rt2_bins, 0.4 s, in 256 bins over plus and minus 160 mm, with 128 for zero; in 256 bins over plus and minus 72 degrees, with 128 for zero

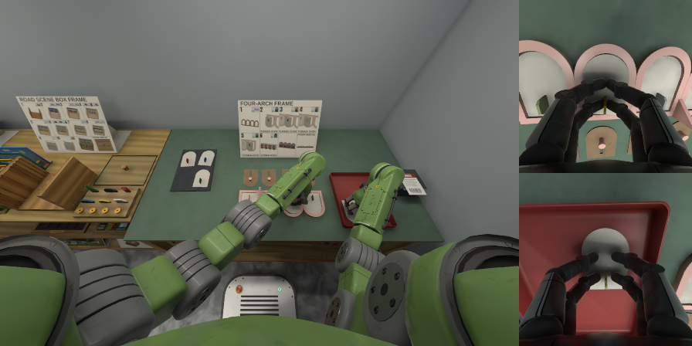R 428 -430 23, -3 0 -100, 0 100 0, 17, tips 18 -17 147, 18 16 146, -18 16 147, -18 -16 147. L 467 -156 34, -6 11 -99, 0 99 11, 0, tips 18 7 146, 18 -6 146, -18 -9 146, -18 8 146. Base. Head 0 54. Camera 106 -4 754, 58 0 -81, 0 -100 0

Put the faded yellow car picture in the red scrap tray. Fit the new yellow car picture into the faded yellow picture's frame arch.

0 128 128 129 128 128 128 223 128 129 128 128 127 128 128 128 128 128 128 128 127 129 123 122 126 128 255 128 128 128 128 128 128 128 128 129 128 128 128 128 128 128 128 128
